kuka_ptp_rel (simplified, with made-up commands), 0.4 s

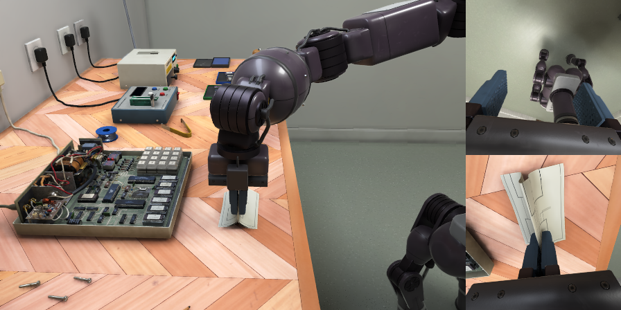R joints 107 24 -61 50 -108 91 -24, 842 11 838, 0 -1 -100, -94 34 0, 2. L joints 101 90 -39 136 -65 102 -105, 510 242 1068, 0 0 -100, 0 -100 0, 94. Torso joints 105. Camera 1008 540 1229, -25 -85 -47, -96 29 -1

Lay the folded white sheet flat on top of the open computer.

R: PTP_REL {A1 0.34, A2 0.22, A3 0.13, A4 0.20, A5 0.24, A6 0.47, A7 0.06}
R: GRIP(0.0)
L: PTP_REL {A1 0.05, A2 -0.11, A3 -0.02, A4 -0.02, A5 -0.02, A6 0.05, A7 0.07}
